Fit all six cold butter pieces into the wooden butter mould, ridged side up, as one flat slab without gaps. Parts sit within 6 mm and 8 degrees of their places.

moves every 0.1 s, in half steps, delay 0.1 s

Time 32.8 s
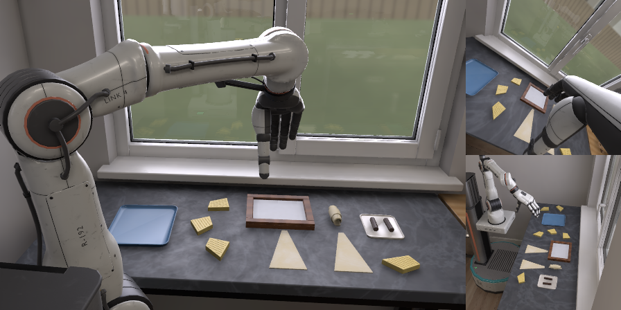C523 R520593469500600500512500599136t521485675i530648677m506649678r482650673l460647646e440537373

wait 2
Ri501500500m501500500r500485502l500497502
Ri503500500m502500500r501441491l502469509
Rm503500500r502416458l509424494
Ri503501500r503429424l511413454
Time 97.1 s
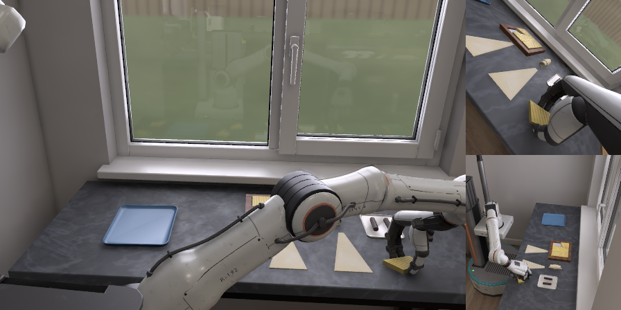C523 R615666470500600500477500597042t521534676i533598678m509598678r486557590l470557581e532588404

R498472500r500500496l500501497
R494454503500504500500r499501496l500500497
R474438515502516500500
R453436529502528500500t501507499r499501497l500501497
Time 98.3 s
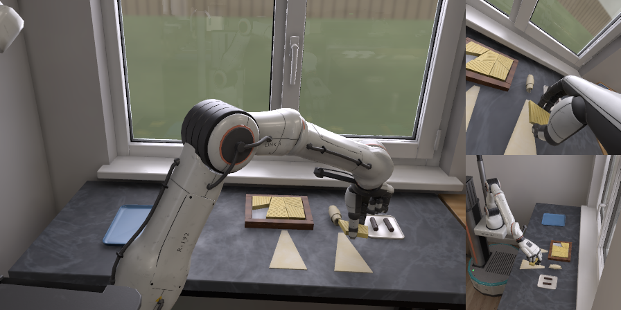C523 R584652490501600504545496589042t522534677i533597678m509597678r486559582l469559574e495555401

R448496533500532498500
R453496529502528498500
R457496526502524498500
R457498524500522500500
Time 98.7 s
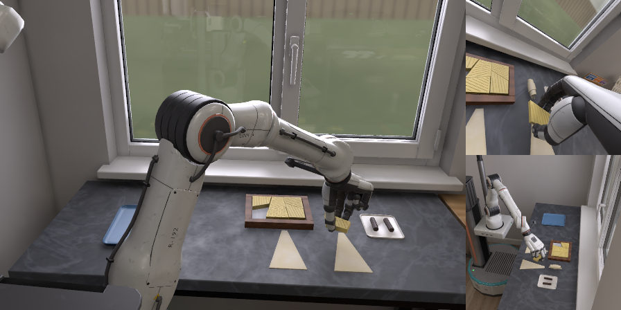C523 R574652496503600504564495577042t522534677i533597678m509597678r486559582l469559574e486551401

R459496524500522500500
R459498524500524500500
R457498526500526498500
R457498528500526498500
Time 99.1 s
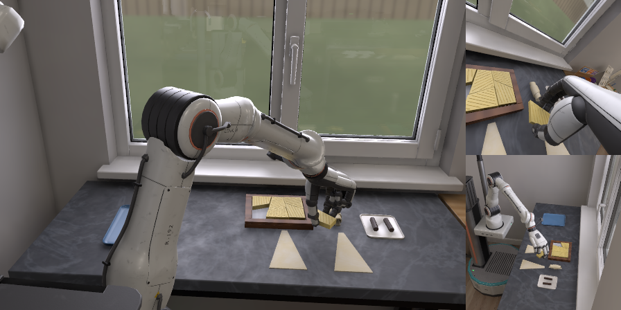C523 R565652502504600504577495564042t522534677i533597678m509597678r486559582l469559574e480550402

R457498526502526498500
R457498526502526498500
R444498533500534500500
R425498547500546498500
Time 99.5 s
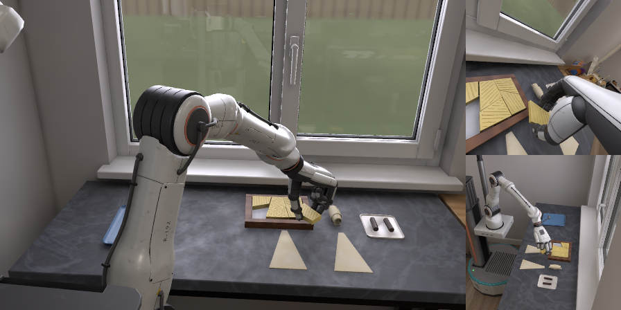C523 R556652508506600504588493547042t522534677i533597678m509597678r486559582l469559574e477550404

R410498559498556496500
R405498561498558496500
R406502559498556498500
R412508553498552500500
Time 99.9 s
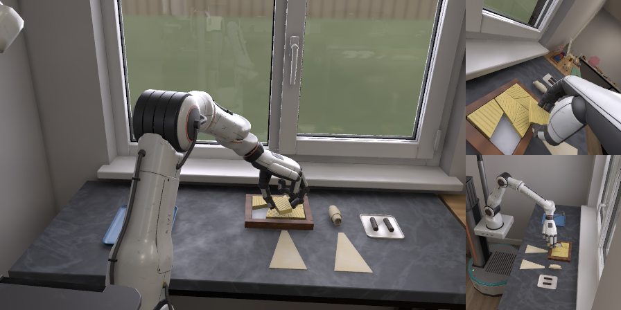C523 R537651521510599501599489507042t522534677i533597678m509597678r486559582l469559574e472554417

R427516545498544500500
R451528529498530500500
R475528514498516502500
R490516503
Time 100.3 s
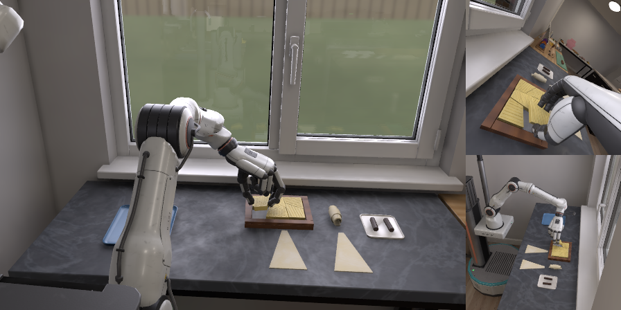C523 R524655529512599497597488478042t522534677i533597678m509597678r486559582l469559574e468565435

R498504498
hold
Rt499507499i500497500
hold
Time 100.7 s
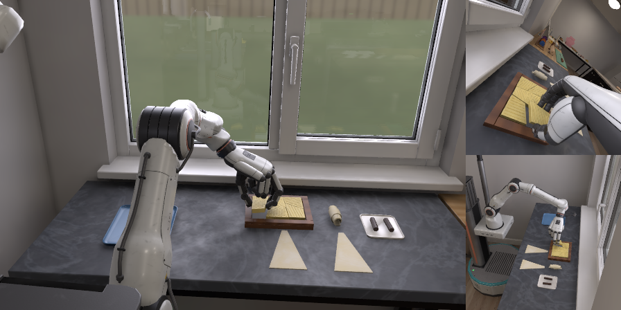C523 R523657529511599497597488477042t522534677i533597678m509597678r486559582l469559574e468567437

hold
R502498498
hold
R502498496
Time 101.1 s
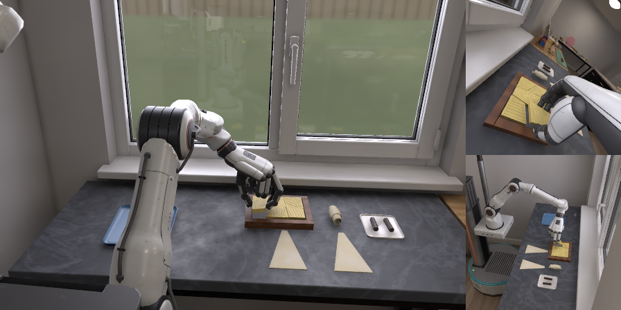C523 R524657529511599497597489477042t521534677i534597678m509597678r486559582l469559574e468567437

hold
R500498498
hold
R500502498
R500506498
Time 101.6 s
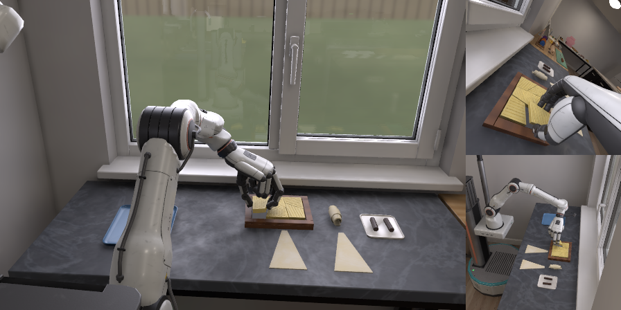C523 R524657529511599497597489477042t521534677i534597678m509597678r486559582l469559574e468567437

R500510498
R500512498
R500510498502500500500
R500508498
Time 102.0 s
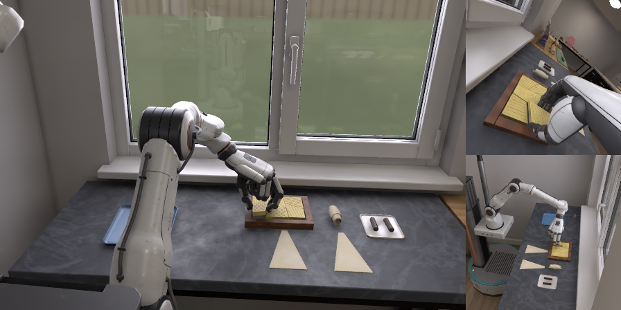C523 R524659529511599497597489477042t521534677i534597678m509597678r486559582l469559574e468567437

Rt501507499
R500500498
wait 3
R500498498
R498498498
hold
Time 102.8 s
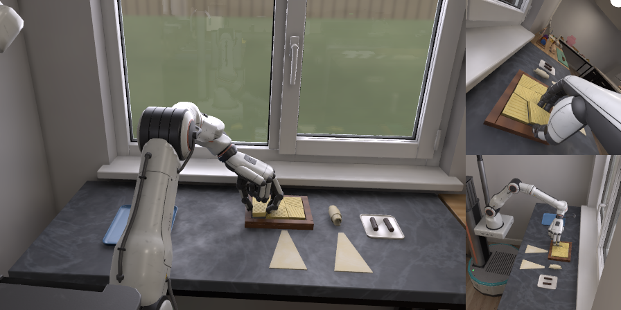C523 R524660529511599498597489477042t521534677i534597678m509597678r486559582l469559574e469567437

hold
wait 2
Rt501503500i500498500m500498500
Rt500499500i500499500m500499500
Ri500501500m500501500
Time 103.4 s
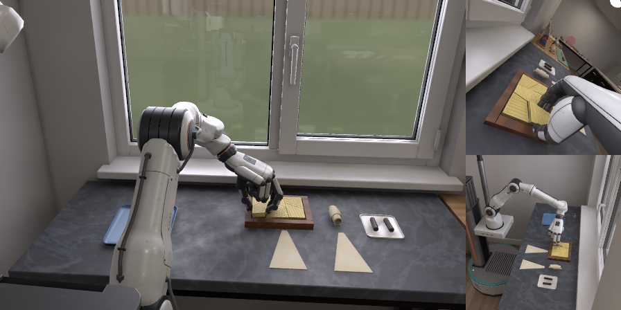C523 R524660529511599498597489477042t522534677i534598679m509598678r486559582l469559574e468567437

Rt500498500i500502500m500502500
Rt500498500i500503500m500503500
Rt500497500i500503500m500503500
Rt500491500i500508500m500508500r500499503l501498503
Rt500487499i500509499m500509499r500500505l501497504
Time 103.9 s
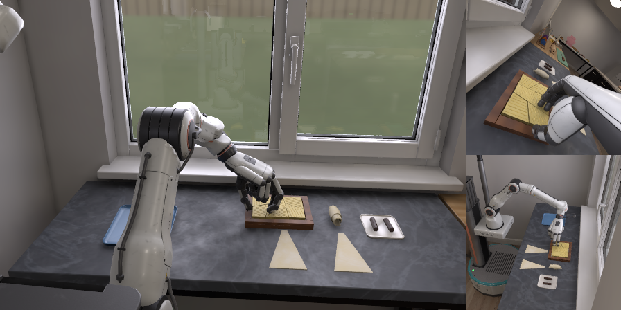C523 R524660529511599498597489477047t521532677i534601679m509601678r486559582l469559574e468567437

Rt500488499r500499505l501497505
Rt500491500l500499507
Rt500499500m500501500r500500503
Rt500503500r500500503
